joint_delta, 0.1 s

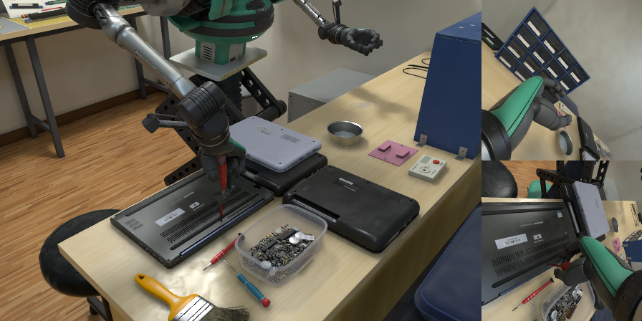R joints 31 101 -48 92 -56 72 48, 341 -524 84, 23 -18 -96, -38 89 -26, 10, tips 15 32 124, 24 58 126, 6 56 124, -10 44 56, -22 42 50. L joints -66 59 31 137 41 22 95, 363 212 207, 37 -93 -2, -93 -36 -3, 42, tips 15 -18 124, 23 -75 126, 6 -75 125, -10 -40 66, -21 -39 60. Torso joints 229. Base. Camera 765 -1092 584, -47 72 -51, 84 54 -2

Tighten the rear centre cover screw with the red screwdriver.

R498510488506519464555491t501517495i498490496m500495498r500500500l500500500 L501500499501501498499501t500500500i500500500m500500500r500500499l500500500 B500500500
